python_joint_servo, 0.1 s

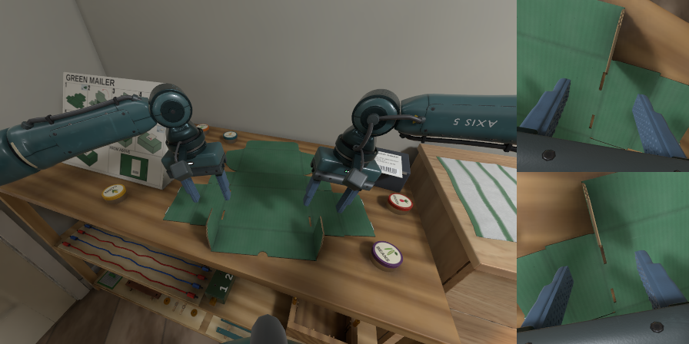R joints 109 42 -107 107 -73 72 -116, 440 -127 96, 1 19 -98, 5 98 20, 64. L joints 88 40 -80 103 94 -89 60, 455 123 97, 1 -18 -98, 5 98 -18, 64. Torso joints 267. Base. Head 2 38. Camera 115 3 428, 79 3 -61, 4 -100 0
right.servo_j([1.908, 0.730, -1.873, 1.870, -1.268, 1.253, -2.019])
right.gripper.move(0.064)
left.servo_j([1.528, 0.707, -1.395, 1.802, 1.647, -1.554, 1.045])
left.gripper.move(0.064)
torso.move(0.267)
base.move(0.000, 0.000, 0.000)
head.move(0.038, 0.660)

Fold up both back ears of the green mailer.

right.servo_j([1.874, 0.659, -1.882, 1.677, -1.276, 1.320, -2.135])
left.servo_j([1.538, 0.626, -1.423, 1.603, 1.597, -1.597, 0.924])
head.move(0.040, 0.660)
